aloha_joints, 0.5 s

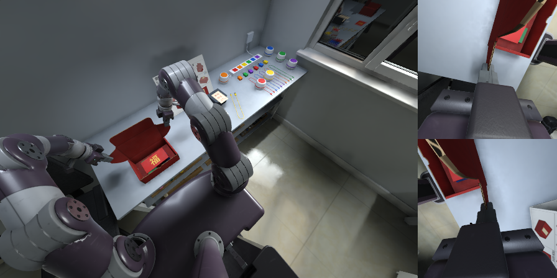R joints 3 45 16 79 20 41 -103, 540 -165 194, 3 22 -97, 99 -11 1, 2. L joints 4 45 14 81 21 40 -104, 534 175 193, 3 -22 -97, -99 -12 0, 2. Torso joints 797. Base. Camera -2 -42 876, 39 -32 -86, -63 -78 0
[0.078, 0.792, 0.249, 1.420, 0.360, 0.695, -1.807, 0.02, 0.056, 0.790, 0.276, 1.375, 0.355, 0.710, -1.794, 0.02, 0.797, 0.000, 0.000, 0.000]

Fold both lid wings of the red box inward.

[0.004, 0.609, 0.336, 1.703, 0.452, 0.357, -1.147, 0.01, -0.023, 0.606, 0.361, 1.661, 0.419, 0.367, -1.099, 0.00, 0.797, 0.000, 0.000, 0.000]
